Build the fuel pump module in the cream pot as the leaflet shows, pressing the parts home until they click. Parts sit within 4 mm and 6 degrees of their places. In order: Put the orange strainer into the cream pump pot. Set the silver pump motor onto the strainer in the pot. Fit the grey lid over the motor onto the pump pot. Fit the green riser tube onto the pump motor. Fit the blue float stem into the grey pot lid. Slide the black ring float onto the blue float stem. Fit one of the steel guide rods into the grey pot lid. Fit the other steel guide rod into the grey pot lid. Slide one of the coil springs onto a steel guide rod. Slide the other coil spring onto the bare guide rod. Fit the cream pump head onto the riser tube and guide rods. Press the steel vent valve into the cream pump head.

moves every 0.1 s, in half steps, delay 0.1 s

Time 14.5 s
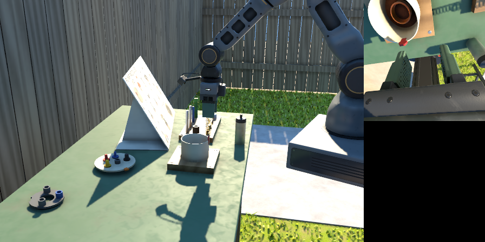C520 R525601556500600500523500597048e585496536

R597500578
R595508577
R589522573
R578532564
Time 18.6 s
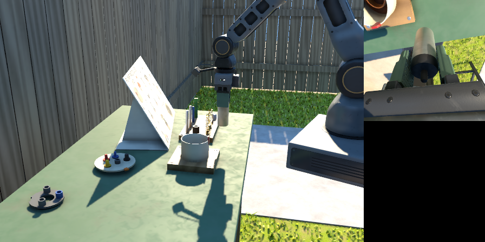C520 R533595562500600500523500597038e593492537

R423494420
R433514427
R453522444
R470522462
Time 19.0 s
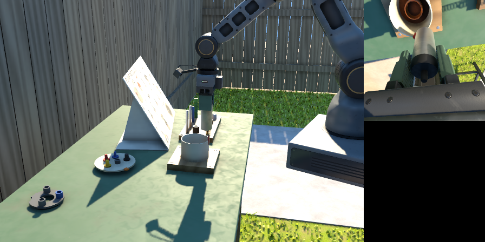C520 R518595546501600500523500597038e586495532

R486514481
hold
hold
hold
R484508506
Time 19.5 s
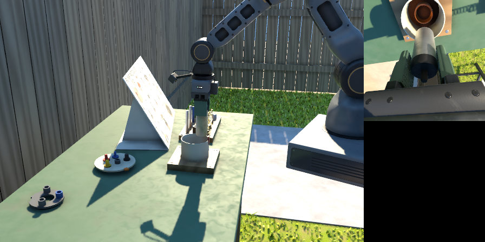C520 R515597543500600500523500597038e582497530

R470520510
R471542508
R485560502
R496566500
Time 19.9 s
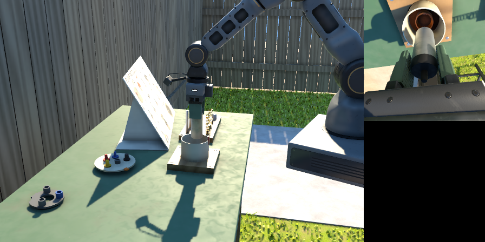C520 R511601544500600500523500597038e577500531

R499562502
R502546501
R502528501
R500512500
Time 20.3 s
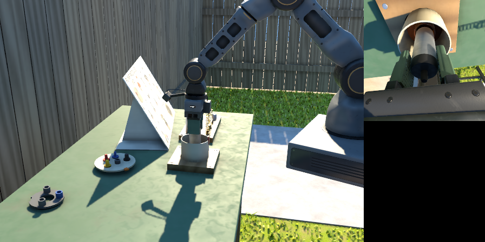C520 R510614544500600500523500597038e571506532

R500504500
hold
hold
R500500500
R500504500
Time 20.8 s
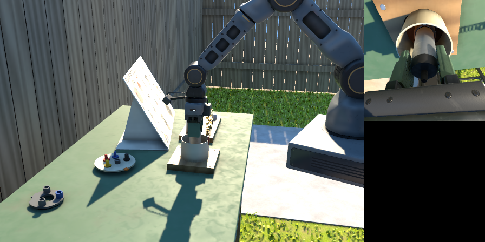C520 R510615544500600500523500597038e570507533

R500508500
R500512500
R500512500
R500512500
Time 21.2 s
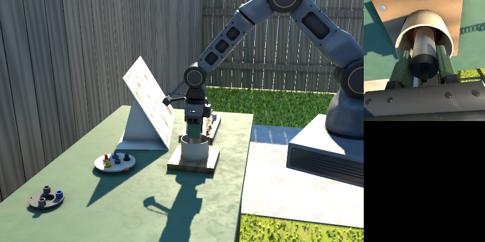C520 R510617544500600500523500597038e569508533

R500510500
R500510500
R500512500
R500512500
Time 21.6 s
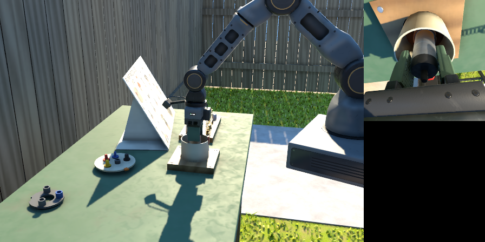C520 R510619544500600500523500597038e568509533

R502512501
R502518501
R502522501
hold
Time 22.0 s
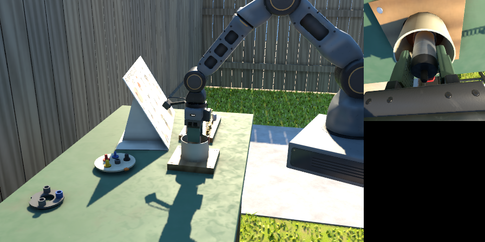C520 R510620544500600500523500597038e568509533

R501522498
hold
hold
R501512498
R501504498500500500510
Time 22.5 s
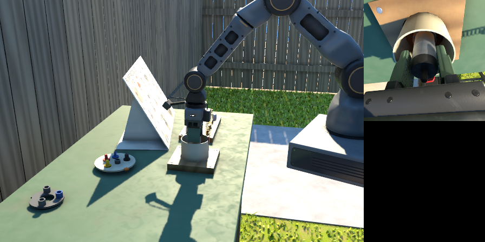C520 R510620544500600500523500597038e567509533

hold
R502502501
R502502501
R500498500
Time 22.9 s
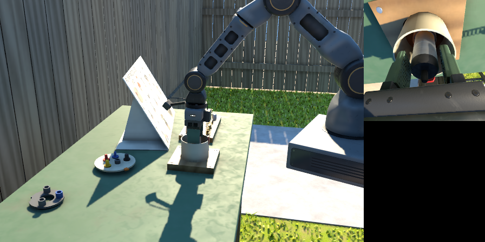C520 R510620544500600500523500597048e568509533

R500478500
R500454500
R501436503
R505432508
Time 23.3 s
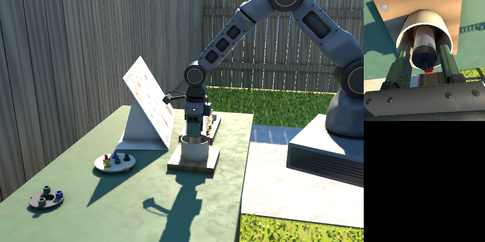C520 R510614544500600500523500597048e570507533

R511440531501502498500
R523452560501504498540
R532466591500508500540
R540476613500510500540
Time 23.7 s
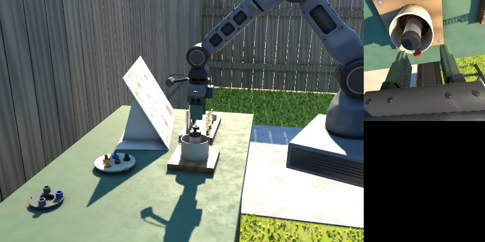C520 R514601553500600500525500597048e577501534

R545488623500510500540
R546496624501512498535
R546504624501514498500
R545508626503516499500
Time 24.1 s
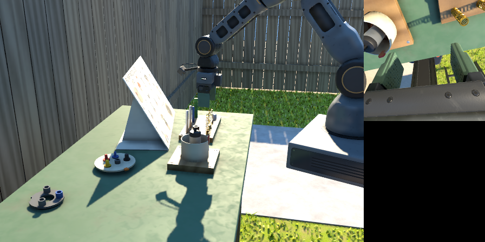C520 R523598578500600500533500595082e583499543

R545514626502524501500
R545520623500534500500
R542520617500540500500
R537518606501538498500
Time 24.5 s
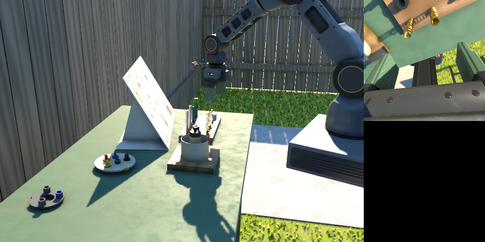C520 R532601603500600499550501586094e584503555

R529512580503528499500
R519510555502516501500
R509506527502508501500
hold
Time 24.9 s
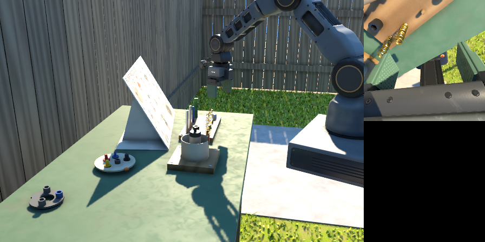C520 R537603618500600500565500576094e586509564

hold
hold
R500502500
hold
B500500503
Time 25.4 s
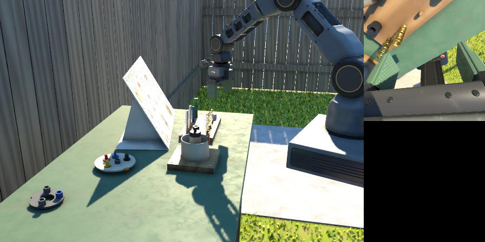C520 R537603619500600500565500576094e586509565

B502500510
B504500522
R498502499 B506500535
R497502498 B507500546
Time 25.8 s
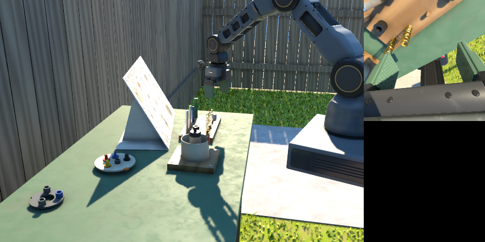C520 R533603615500600500562500578094e584509564

B509500556
B510501564
B512501571
R499502497 B513501576
